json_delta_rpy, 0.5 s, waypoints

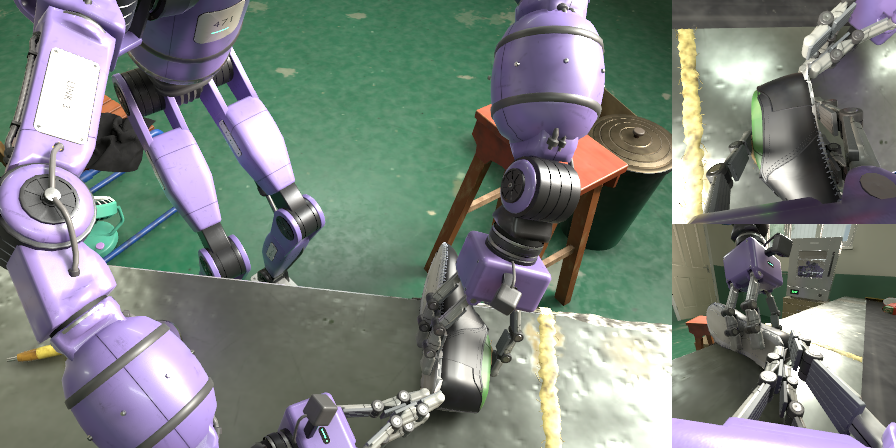R 744 -136 55, 20 97 -17, 97 -22 -13, 3. L 721 -35 35, 12 -43 -89, -67 -70 25, 84. Camera 919 -399 730, -52 40 -75, 61 79 0

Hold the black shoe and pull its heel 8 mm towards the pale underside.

{"right": {"position": {"x": 4.1, "y": 1.1, "z": 0.0}, "rotation": {"roll": 1.1, "pitch": 1.3, "yaw": 1.0}, "grip": 0.14}, "left": {"position": {"x": 2.2, "y": 0.6, "z": 1.0}, "rotation": {"roll": 0.9, "pitch": -0.8, "yaw": 0.1}, "grip": 0.35}}
